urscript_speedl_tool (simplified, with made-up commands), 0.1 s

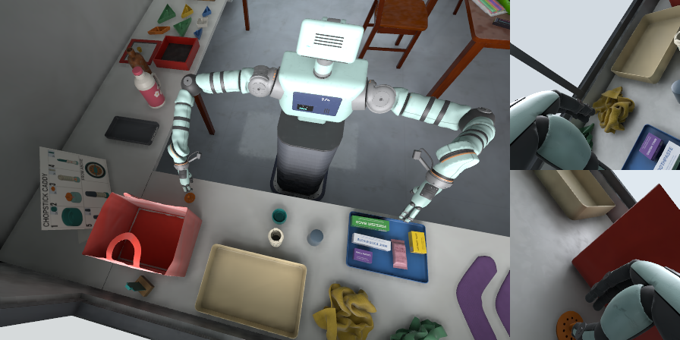R -388 1074 425, 0 100 0, -5 0 -100, 26, tips 13 20 104, 18 59 105, 3 59 105. L 429 789 225, 1 100 0, 52 0 85, 81, tips 13 10 103, 18 -89 104, 3 -90 105. Base. Camera 1183, -7 91 42, 100 7 0

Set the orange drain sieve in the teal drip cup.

right: speedl(in_tool([0.005, -0.002, -0.004, 0.00, 0.00, 0.00]), a=5)
right: rq_move(172)
right: set_thumb([0.000, 0.000, 0.000])
right: set_index([0.000, 0.000, 0.000])
right: set_middle([0.000, 0.000, 0.000])
left: speedl(in_tool([-0.005, 0.005, 0.000, 0.00, 0.00, 0.00]), a=5)
left: rq_move(0)
left: set_thumb([0.000, 0.000, 0.000])
left: set_index([0.000, 0.000, 0.000])
left: set_middle([0.000, 0.000, 0.000])
set_base([0.000, 0.000, 0.00])
